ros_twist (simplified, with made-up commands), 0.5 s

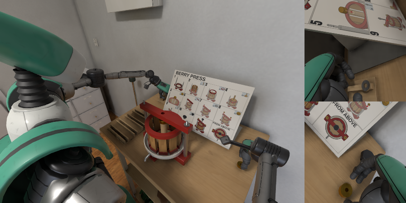R 584 -406 46, 0 0 -100, 94 35 0, 39, tips 15 20 124, 24 74 125, 6 74 125, -10 40 66, -21 39 60. L 710 146 43, 18 5 -98, -42 91 -3, 16, tips 17 -25 106, 17 -69 108, 6 -44 74, -10 -41 66, -22 -39 60. Base. Camera 129 -460 580, 50 68 -54, 76 -64 -10

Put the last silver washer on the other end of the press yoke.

right_twist: {linear: {x: 0.000, y: 0.000, z: 0.000}, angular: {x: 0.00, y: 0.00, z: 0.00}}
right_gripper: {position: 0.039}
right_thumb: {thumb_x: 0.000, thumb_y: 0.000, thumb_z: 0.000}
right_index: {index_x: 0.000, index_y: 0.000, index_z: 0.000}
right_middle: {middle_x: 0.000, middle_y: 0.000, middle_z: 0.000}
right_ring: {ring_x: 0.000, ring_y: 0.000, ring_z: 0.000}
right_little: {little_x: 0.000, little_y: 0.000, little_z: 0.000}
left_twist: {linear: {x: -0.001, y: -0.014, z: -0.045}, angular: {x: 0.01, y: 0.02, z: -0.02}}
left_gripper: {position: 0.011}
left_thumb: {thumb_x: 0.001, thumb_y: -0.008, thumb_z: 0.000}
left_index: {index_x: 0.000, index_y: 0.008, index_z: 0.000}
left_middle: {middle_x: 0.000, middle_y: 0.000, middle_z: 0.000}
left_ring: {ring_x: 0.000, ring_y: 0.000, ring_z: 0.000}
left_little: {little_x: 0.000, little_y: 0.000, little_z: 0.000}
cmd_vel: {linear: {x: 0.000, y: 0.000}, angular: {z: 0.000}}
